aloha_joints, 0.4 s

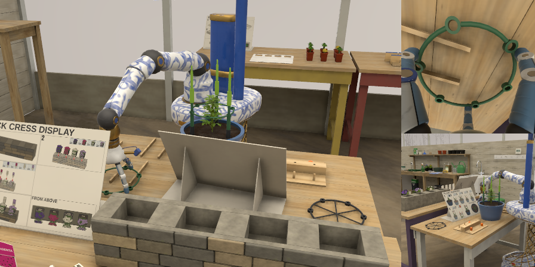R joints 0 71 11 52 -11 61 1, 667 50 24, -5 0 -100, 99 15 -5, 142, tips 0 -94 139, 80 46 140, -80 46 140. Torso joints 483. Base. Camera 1568 1064 769, -76 -53 -39, -57 82 0
[-0.003, 1.241, 0.184, 0.908, -0.200, 1.058, 0.020, 1.00, 0.000, -0.094, 0.139, 0.080, 0.046, 0.140, -0.080, 0.046, 0.140, 0.483, 0.000, 0.000, 0.000]

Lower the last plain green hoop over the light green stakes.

[-0.001, 1.134, 0.190, 0.954, -0.192, 1.120, 0.016, 1.00, 0.000, -0.087, 0.142, 0.070, 0.040, 0.146, -0.071, 0.041, 0.145, 0.483, 0.000, 0.000, 0.000]
